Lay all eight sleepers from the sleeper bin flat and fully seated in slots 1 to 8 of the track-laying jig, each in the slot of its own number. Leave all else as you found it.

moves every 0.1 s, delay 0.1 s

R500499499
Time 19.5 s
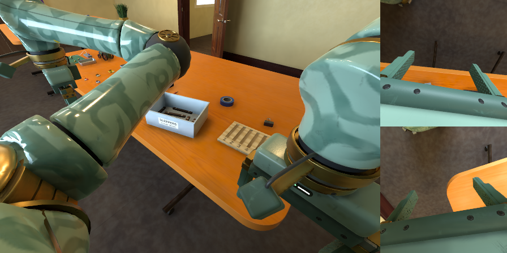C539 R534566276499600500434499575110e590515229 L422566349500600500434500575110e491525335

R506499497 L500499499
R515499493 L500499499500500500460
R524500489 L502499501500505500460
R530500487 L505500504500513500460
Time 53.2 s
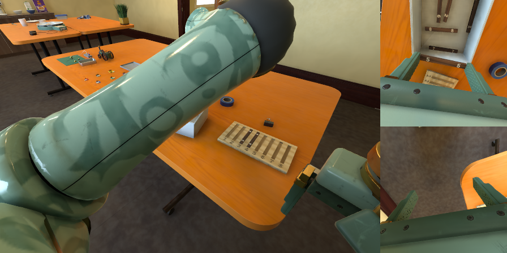C539 R550567269500600500434500575110e599515216 L513573373498600501550500587089e520508301

Re500499500 L544500477500504503500e506492479
L545503477501504502500e498482484
L545506477501504502500e494480489
Re501503500 L543512478501504502500e497490493
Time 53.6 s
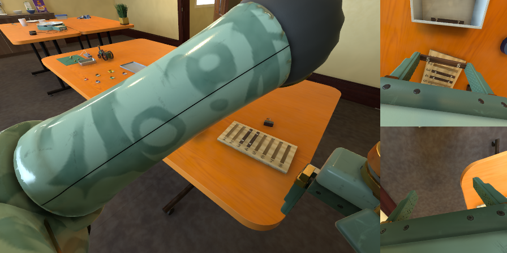C539 R550566269500600500434500575110e599514216 L532572363494600502555502583089e523506292

L542519479501504502500e500499496
L540526480501504502500e504508498
L536527482502504502500e507513501
L528523487e506513503
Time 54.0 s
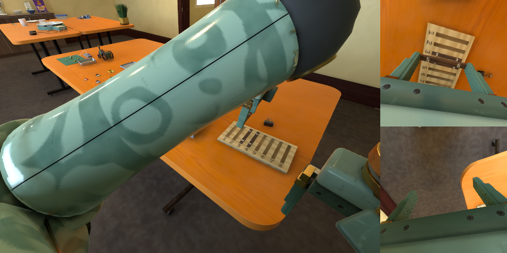C539 R550566269500600500434500575110e599515216 L549580354490599504560502580089e522504290

L514511494500501500500
L503502498
hold
hold
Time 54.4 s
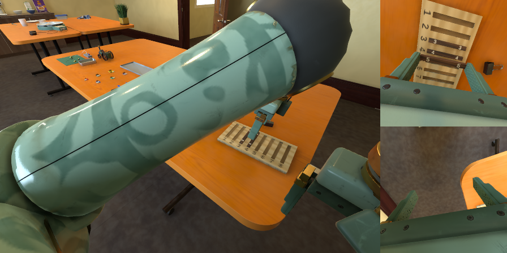C539 R550566269500600500434500575110e599515216 L557586351489599505561503579089e524509291

L499499500
hold
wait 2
L498499500
hold
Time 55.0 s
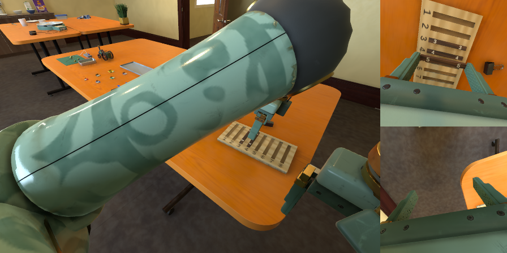C539 R550566269500600500434500575110e599515216 L557586351489599505561503579089e524508291

hold
hold
R500500500 L500501500
Re500499499 Le500500501
R500501500e499497498 Le499499502
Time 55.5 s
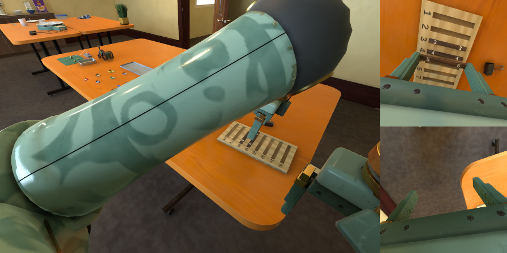C539 R550566269500600500434500575110e599515216 L557587351489599505561503579089e524509291

Re498494496 Le497498503
R499500499e497493496 L499500499e496497504
Re496492496 Le496498505
Re496492496 Le495499505
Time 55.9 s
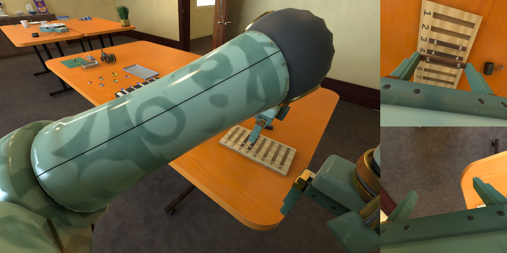C539 R553573272500600500434500575110e601519218 L560593353489599505561503579089e526514295

Re496490495 Le495498505
R499499499e496491496 Le495498505
Re496492496 L500500500e495499504
Re496492496 L500498500e495499503
